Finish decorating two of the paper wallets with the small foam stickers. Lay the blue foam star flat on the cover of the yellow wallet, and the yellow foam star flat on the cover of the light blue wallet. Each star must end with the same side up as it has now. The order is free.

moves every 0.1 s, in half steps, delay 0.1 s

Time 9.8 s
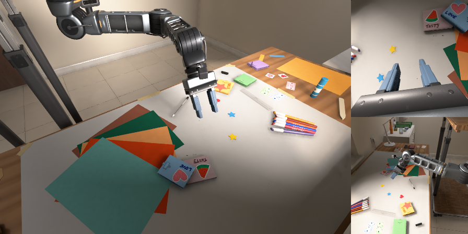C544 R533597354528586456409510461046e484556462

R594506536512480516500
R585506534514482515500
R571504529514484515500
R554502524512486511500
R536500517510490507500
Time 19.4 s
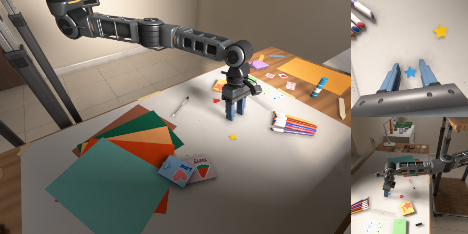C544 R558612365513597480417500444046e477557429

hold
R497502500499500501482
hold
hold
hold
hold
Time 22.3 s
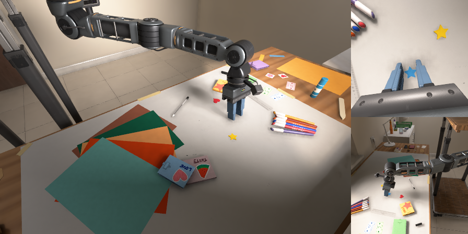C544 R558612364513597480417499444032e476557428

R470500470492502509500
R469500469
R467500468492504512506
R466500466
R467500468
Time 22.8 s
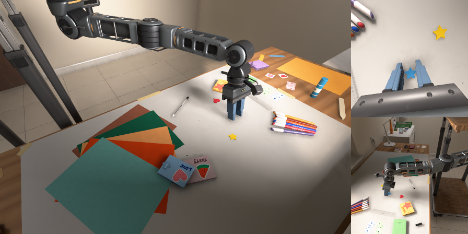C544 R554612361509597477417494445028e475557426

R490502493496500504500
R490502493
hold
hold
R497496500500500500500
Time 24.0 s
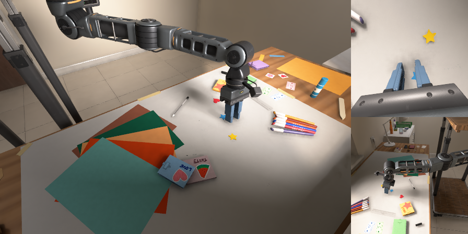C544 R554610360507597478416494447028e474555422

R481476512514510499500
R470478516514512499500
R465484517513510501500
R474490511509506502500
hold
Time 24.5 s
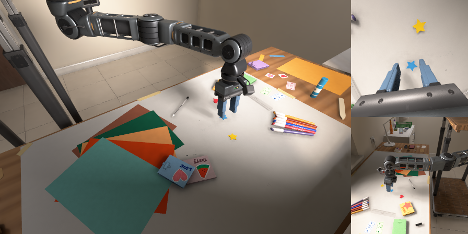C544 R547607364506599489411500454046e477553430

R496496502500500500500
hold
R499496501
R500496500500502500500
R499498499499512499500
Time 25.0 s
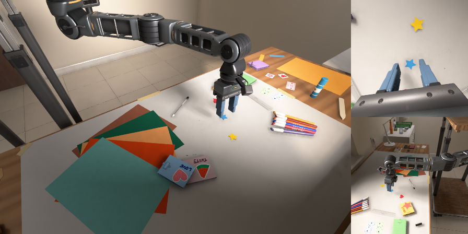C544 R547607364506599489411500454046e477553431

R496498496497522500500
R496500496497530500500
R496500496497536500500
R496500496496538499500
R495500493496536499500
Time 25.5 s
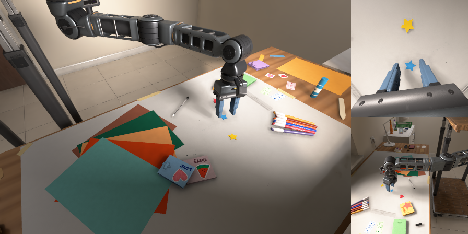C544 R547608363502599485402499482046e477554430

R497500494496536499500
R494500495499536499500
R496500499499532499500
R496500496497524500500
R497504500499512499500
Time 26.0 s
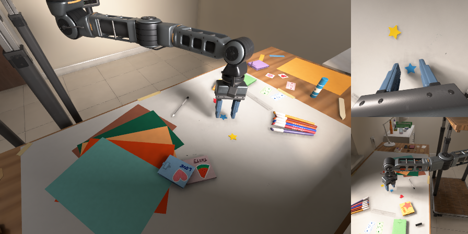C544 R546609361498598483401500512046e475554424

R497508500500504500500
R499508501
R496506499
R499506501
R499506501
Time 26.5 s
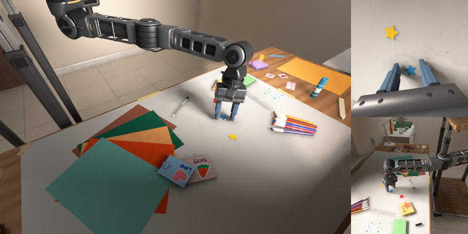C544 R546612361497598483401500514046e474556424

R496504499
R499502501
hold
hold
hold
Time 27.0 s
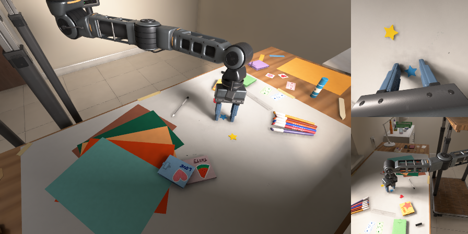C544 R546612361497598483401500514045e474556424

R497500500500500500482
hold
hold
hold
hold
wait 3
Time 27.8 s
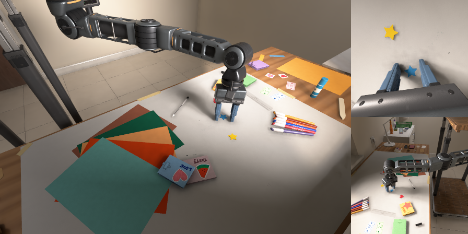C544 R547612361498598483401500514040e474556424

R494500500
hold
hold
hold
hold
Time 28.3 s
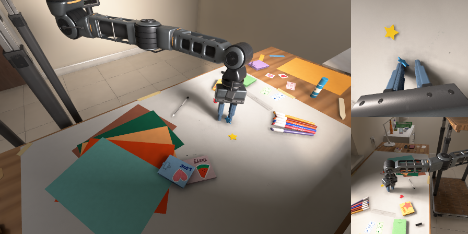C544 R547612361498598483401500514028e475556424

hold
hold
hold
hold
hold
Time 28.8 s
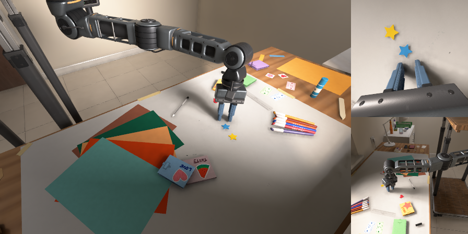C544 R547612361498598483401500514028e474556424

hold
hold
hold
R494492500
R496484499500496500484
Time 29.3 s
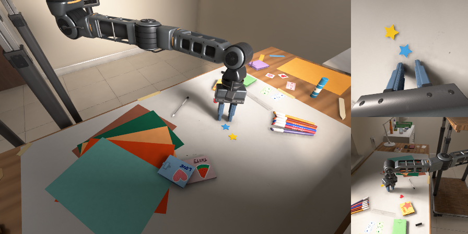C544 R546612361498598483401500514027e475556424

R499480499499492499500
R500484497499488499500
R501488496497482500500
R502490491497478500500
R504492493497474497500
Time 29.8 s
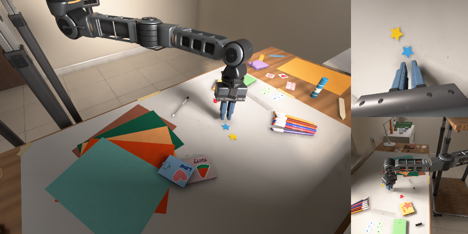C544 R547609360500598481400500500012e476555426

R504492490497472497500
R504494490497468497500
R505494486496464496500
R507494490496464496500
R505492488496464499500
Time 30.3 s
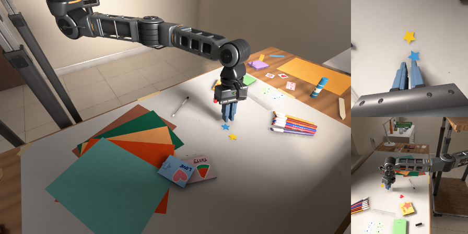C544 R549609357510597479405503469012e477555430

R504494487496464499500
R505494488496464496500
R507496490496464496500
R505496488496464496500
R504496487497464497500
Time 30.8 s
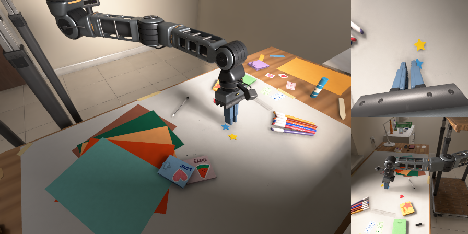C544 R551608353519596480421503438012e477555430

R505494488497466497500
R504496490497468497500
R505496494497470497500
R504496493497472497500
R502496491497476497500
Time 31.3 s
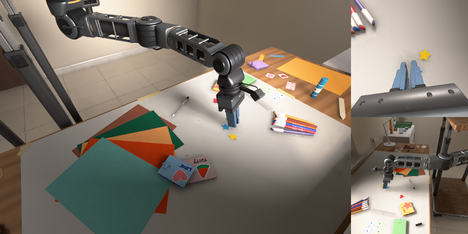C544 R553609351526595484443502418012e475555425

R503498494497480497500
R501498496497482497500
R498500496499484499500
R498500496499488499500
R500504497499492499500
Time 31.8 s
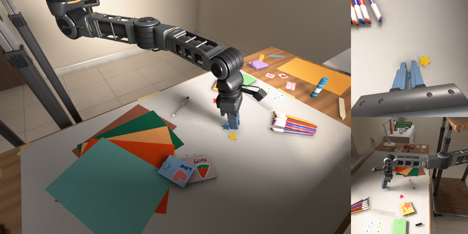C544 R553609349530595486458500409012e474555423

R500506500
R499506501500498500500
R499504501
R497502500
R497500500
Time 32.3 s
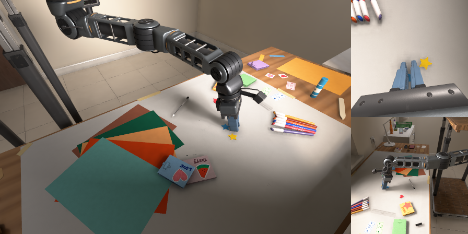C544 R553612349530594487460500409012e474556422

R494498503
R490498505
R488498505
R486498506
R485498505
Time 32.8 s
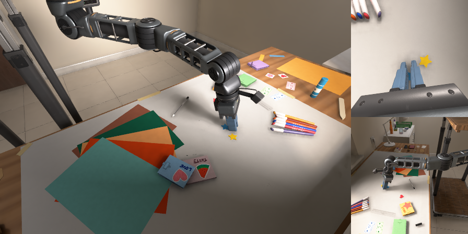C544 R552612350530594487460500408012e476556426

R483498507
R479498508
R477498511
R474498511
R472498510
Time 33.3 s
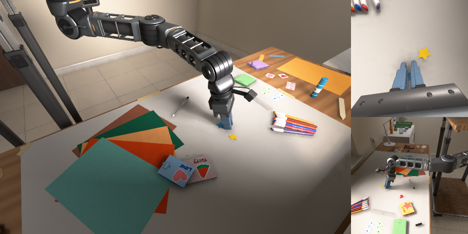C544 R547612352531594487460500408012e479555435

R472498510
R474498511
R477498511
R479498508
R483498507
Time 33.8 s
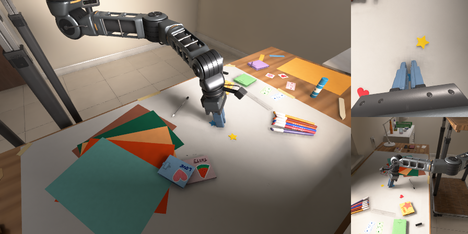C544 R541612355531594487460500408012e481555442

R486498504
hold
R496498502
hold
hold
R499492501500502500500
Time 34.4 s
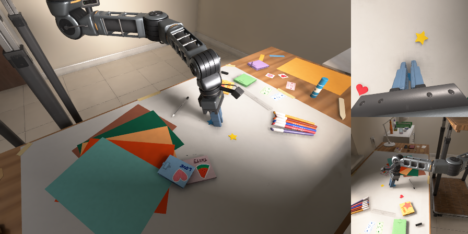C544 R540612355530594487460500409012e481555443

R500484500501504501500
R499482499501508501500
R497484497503512500534
R497488500503516500500
R496490499503520500500
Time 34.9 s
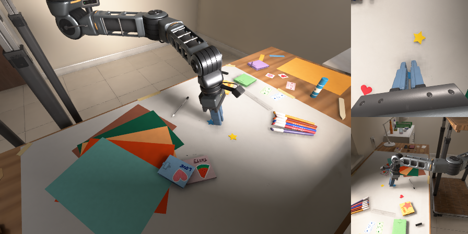C544 R540609355528595486451502413012e481553443

R494490500504524501500
R493490499506528503500
R493490499507532501500
R492492500507534501500
R492492500507534501500
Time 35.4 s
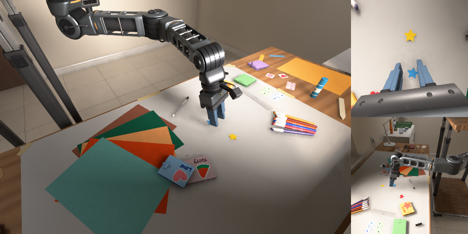C544 R538608355523596484429505430045e481553442

R492492500507534501500
R490492499506534503500
R492492500506534503500
R492492500507534501500
R492492500506536500500
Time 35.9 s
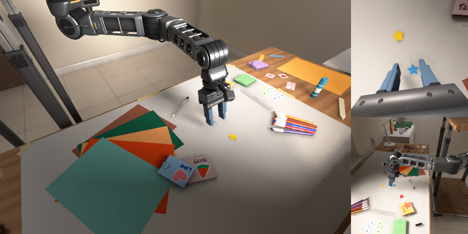C544 R537607355516597485410508457046e480552441

R490494499506536503500
R492494500507534501500
R492494500507534501500
R493494502507534501500
R492496500507534501500
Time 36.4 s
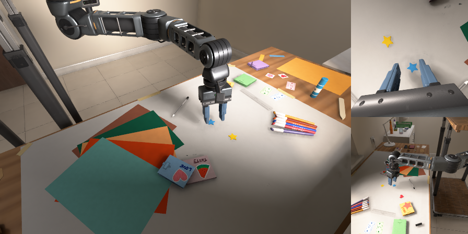C544 R535606355510599486401508490046e480552438

R492496500507534501500
R493496502507534501500
R493496502507534501500
R493496502506534503500
R492496500506534503500
